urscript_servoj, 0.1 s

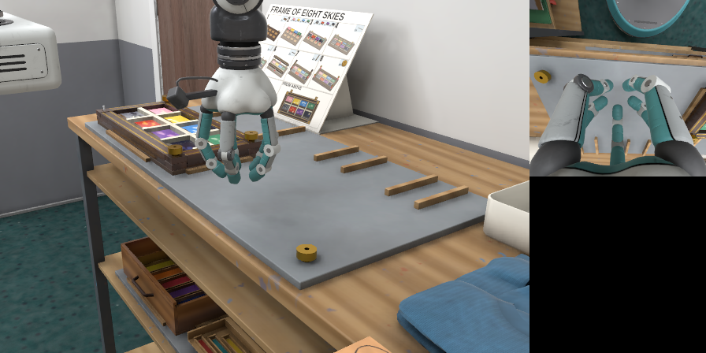R joints 32 26 132 1 23 -73, 378 -197 92, 0 1 -100, 77 64 1, 34, tips 0 -25 147, 24 -7 147, 15 20 147, -15 20 146, -24 -7 147. Torso joints 776. Base. Camera -13 -855 369, 52 78 -36, 83 -55 0
servoj([0.5634, 0.4500, 2.3077, 0.0241, 0.3936, -1.2815])
rq_move(200)
set_thumb([0.000, -0.025, 0.147])
set_index([0.024, -0.007, 0.147])
set_middle([0.015, 0.020, 0.147])
set_ring([-0.015, 0.020, 0.146])
set_little([-0.024, -0.007, 0.147])
set_torso([0.776])
set_base([0.000, 0.000, 0.0000])

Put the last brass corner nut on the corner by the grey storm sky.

servoj([0.6953, 0.5135, 2.1928, 0.0035, 0.4394, -1.4251])
set_thumb([0.000, -0.024, 0.146])
set_index([0.023, -0.007, 0.147])
set_middle([0.014, 0.021, 0.147])
set_ring([-0.014, 0.020, 0.146])
set_base([0.000, 0.000, -0.0001])
